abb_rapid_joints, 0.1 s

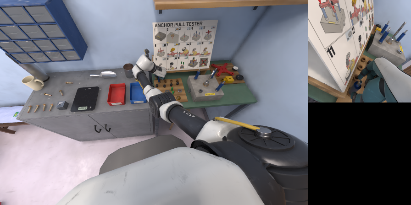R joints 46 -10 38 -46 -87 118, 616 -245 901, 25 -5 -97, -21 -98 0, 20, tips 15 23 125, 15 71 125, 6 44 74, -10 40 66, -21 39 59. Torso joints 417. Base. Camera 61 -23 1505, 49 -16 -86, -30 -95 0
MoveAbsJ [46.5,-9.8,38.2,-46.4,-86.7,118.1], vmax, fine, tool0;
g_MoveTo 19.7;
Set_thumb [15.0,22.6,124.5];
Set_index [14.8,71.1,125.2];
Set_middle [6.3,43.6,74.4];
Set_ring [-9.7,40.3,66.0];
Set_little [-21.3,39.0,59.4];
Set_torso [417.3];
Set_base [0.0,0.0,0.0];

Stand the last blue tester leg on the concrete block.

MoveAbsJ [46.7,-9.8,37.6,-46.4,-86.3,118.5], vmax, fine, tool0;
g_MoveTo 19.6;
Set_thumb [14.8,22.0,124.5];
Set_index [14.7,70.6,125.2];
Set_middle [6.2,43.4,74.4];
Set_little [-21.1,39.0,59.5];
Set_base [0.0,0.1,0.0];
